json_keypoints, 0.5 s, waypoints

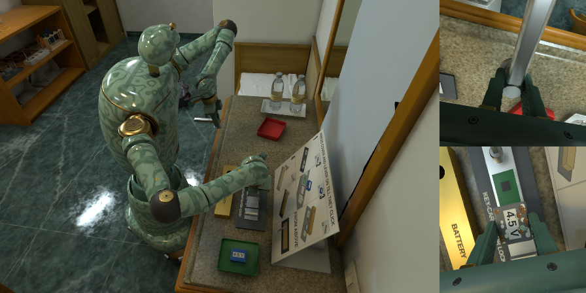R 522 -260 87, 4 37 -93, 99 -11 0, 43. L 347 85 127, 23 -2 -97, 6 100 0, 22. Base. Camera 484 -907 930, -10 72 -69, 99 10 -3
{"right": {"points": [517.5, -304.0, 199.0, 491.1, -256.7, 87.4, 553.7, -263.4, 87.5]}, "left": {"points": [318.5, 86.9, 243.9, 347.8, 106.2, 127.2, 345.2, 64.0, 127.3]}, "base": [0.0, 0.0, 0.000]}

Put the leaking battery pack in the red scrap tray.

{"right": {"points": [549.4, -103.2, 205.7, 535.3, -53.9, 94.0, 586.8, -67.2, 94.3]}, "left": {"points": [318.8, 87.2, 244.2, 347.2, 95.3, 127.4, 346.0, 75.3, 127.5]}, "base": [0.1, 0.2, 0.001]}
